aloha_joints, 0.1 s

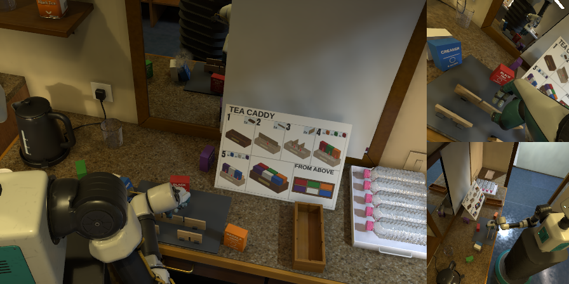R joints -14 15 111 -3 -63 30, 371 -330 68, 0 0 -100, 93 -36 0, 14, tips 15 32 124, 23 61 125, 6 61 125, -10 40 65, -22 39 59. Torso joints 430. Base. Camera -552 -296 1230, 72 -12 -68, -14 -99 3
[-0.247, 0.255, 1.929, -0.058, -1.091, 0.517, 0.14, 0.015, 0.032, 0.124, 0.023, 0.061, 0.125, 0.006, 0.061, 0.125, -0.010, 0.040, 0.065, -0.022, 0.039, 0.059, 0.430, 0.000, 0.000, 0.000]

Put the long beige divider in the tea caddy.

[-0.244, 0.242, 1.871, -0.069, -1.035, 0.516, 0.08, 0.015, 0.035, 0.124, 0.023, 0.058, 0.125, 0.006, 0.058, 0.124, -0.010, 0.040, 0.065, -0.021, 0.039, 0.059, 0.430, 0.000, 0.000, 0.000]
